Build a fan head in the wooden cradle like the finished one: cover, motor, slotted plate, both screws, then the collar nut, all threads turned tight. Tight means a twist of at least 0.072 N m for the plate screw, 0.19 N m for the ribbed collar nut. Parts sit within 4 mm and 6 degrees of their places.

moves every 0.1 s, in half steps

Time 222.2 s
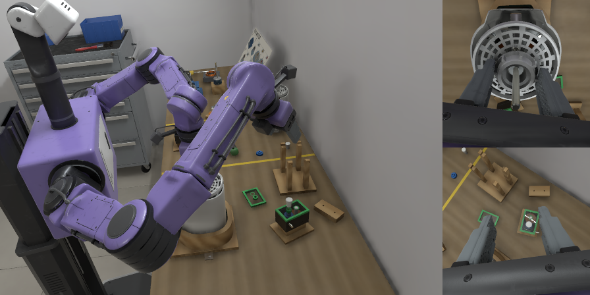C534 R526613424537582544576500435058e457602340 L470644426500600500513500599056e437592503

hold
hold
L500500500
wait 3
L500500500500500500516
hold
hold
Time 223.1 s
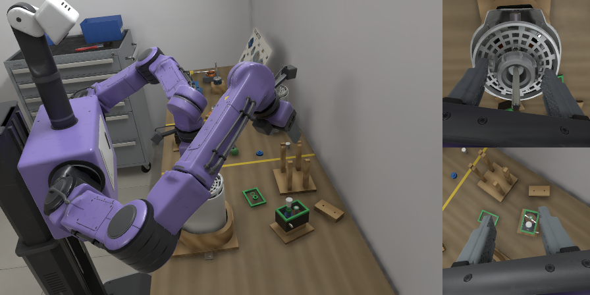C534 R526613424537582544576500435058e457602340 L470644426500600500515500599072e437592503

hold
L500500500500496500500
L500500500500460500500
L500502500500414500500
L500502500500372500500
L498500501500352500500
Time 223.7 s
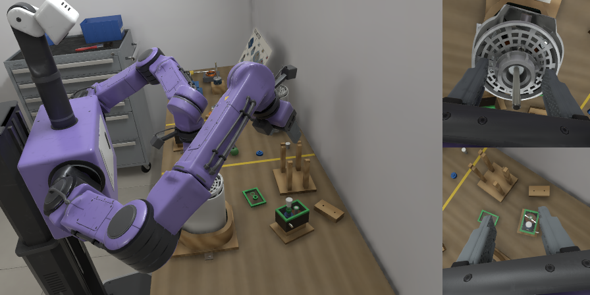C534 R526613424537582544576500435058e457602340 L470645426500600500488500599072e438592503

L498500501500346500500
L498498501499346498500
L500500500499346498500
L500498500499346498500
L500500500500346500500
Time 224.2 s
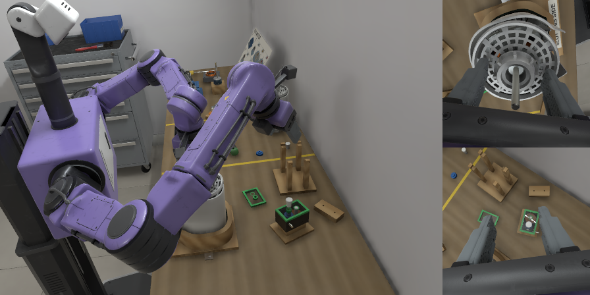C534 R526613424537582544576500435058e457602340 L470645426500600500404500527072e438594504

L500500500500346500500
L500500500500346500500
L500500500500346500500
L500498500499346498500
L500500500499346498500
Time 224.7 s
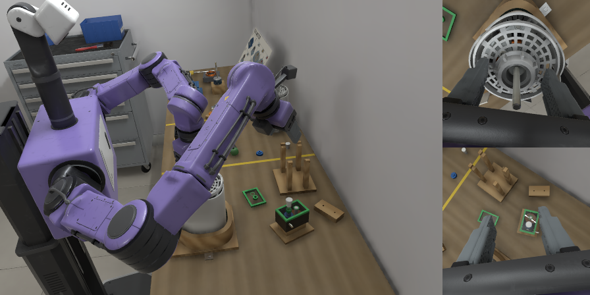C534 R526613424537582544576500435058e457602340 L470644426500600500431500427072e439595504

L498500501499346498500
L498500501500344500500
L498500501500344500500
L500500500500346500500
L500500500500346500500
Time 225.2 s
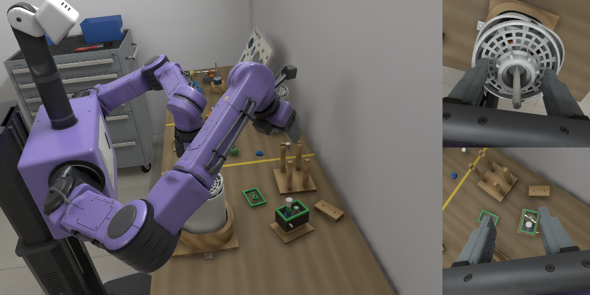C534 R526613424537582544576500435058e457602340 L470644426500600500533500405072e440598504

L500500500500346500500
L500500500500346500500
L500500500500346500500
L500500500499346498500
L500500500499346498500
